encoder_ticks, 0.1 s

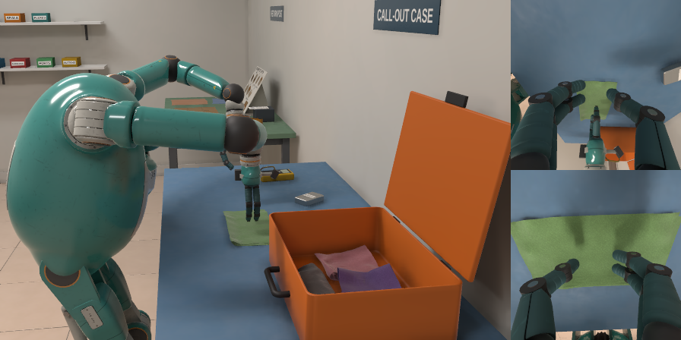R joints 94 33 -83 96 -96 79 -6, 429 -2 847, 0 -1 -100, -1 -100 1, 48, tips 0 -33 145, 12 32 146, -12 32 146. L joints 88 84 -80 117 -72 61 46, 418 222 934, 1 -34 -94, 100 0 1, 30, tips 0 24 145, 12 -23 147, -12 -23 146. Torso joints 465. Base. Camera 215 -1559 1419, 14 95 -27, 99 -15 -1
3113,2422,1099,3138,957,2944,1978,48,0,-33,145,12,32,146,-12,32,146,3054,3007,1133,3374,1224,2739,2577,30,0,24,145,12,-23,147,-12,-23,146,465,0,0,2048

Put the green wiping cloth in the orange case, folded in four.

3097,2413,1088,3127,939,2930,1975,48,0,-33,145,12,32,146,-12,32,146,3053,3007,1133,3374,1224,2739,2576,30,0,25,145,12,-23,147,-12,-23,146,465,0,0,2048
